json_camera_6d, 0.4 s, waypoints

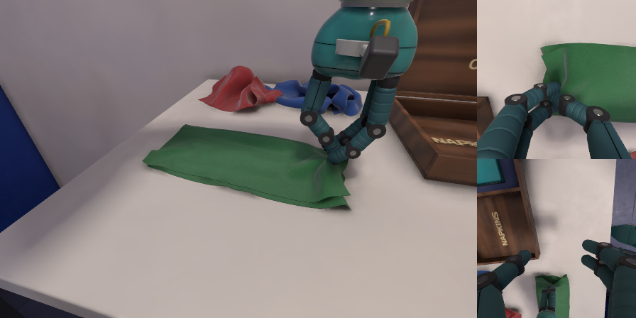R 308 -71 127, 0 82 57, -33 54 -77, 70, tips 0 -44 146, 12 43 146, -12 42 147. L 119 -15 287, 0 83 56, -95 -18 26, 0, tips 0 -1 142, 12 -3 147, -12 6 142. Base. Head 14 34. Camera 194, 0 -82 -57
{"right": {"position": [0.308, -0.071, 0.127], "rotation": [0.945, 0.184, -0.270, -0.327, 0.542, -0.774], "gripper": 0.070, "thumb": [0.000, -0.044, 0.146], "index": [0.012, 0.043, 0.146], "middle": [-0.012, 0.042, 0.147]}, "left": {"position": [0.119, -0.015, 0.287], "rotation": [-0.313, 0.534, -0.785, -0.950, -0.179, 0.257], "gripper": 0.000, "thumb": [0.000, -0.001, 0.142], "index": [0.012, -0.003, 0.147], "middle": [-0.012, 0.006, 0.142]}, "base": [0.000, 0.000, 0.000], "head": [0.248, 0.601]}

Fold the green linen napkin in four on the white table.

{"right": {"position": [0.308, -0.070, 0.129], "rotation": [0.945, 0.189, -0.267, -0.327, 0.537, -0.778], "gripper": 0.070, "thumb": [0.000, -0.044, 0.146], "index": [0.012, 0.043, 0.147], "middle": [-0.012, 0.043, 0.146]}, "left": {"position": [0.125, -0.002, 0.293], "rotation": [-0.313, 0.535, -0.785, -0.950, -0.179, 0.257], "gripper": 0.000, "thumb": [0.000, -0.017, 0.132], "index": [0.012, 0.017, 0.136], "middle": [-0.012, 0.015, 0.137]}, "base": [0.001, -0.001, -0.001], "head": [0.248, 0.599]}
